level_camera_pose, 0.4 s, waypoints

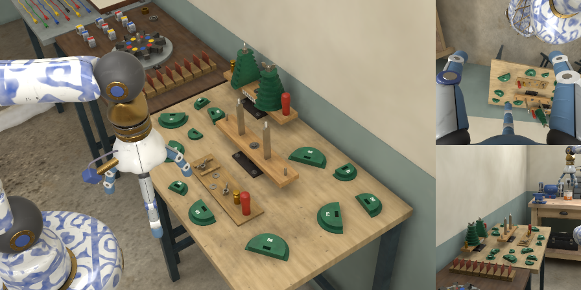R -184 672 631, 0 100 0, -22 0 98, 142, tips 0 -82 147, 71 41 147, -71 41 147. Base. Camera 1040, -7 67 74, 100 10 0
R454668408500600500478500598142t500500500i500500500m500500500 B500500500

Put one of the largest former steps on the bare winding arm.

B579498500
